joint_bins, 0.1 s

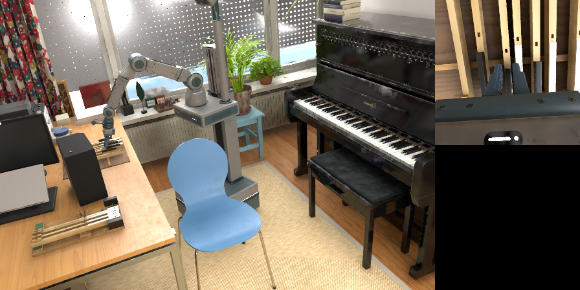R joints 12 55 -5 90 11 17 -7, 673 -164 60, 30 -9 -95, -28 -96 0, 16. Torso joints 542. Base. Camera 1326 2060 1039, -50 -74 -44, -79 60 -12

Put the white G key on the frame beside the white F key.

128 129 128 128 128 128 128 36 128 128 128 128
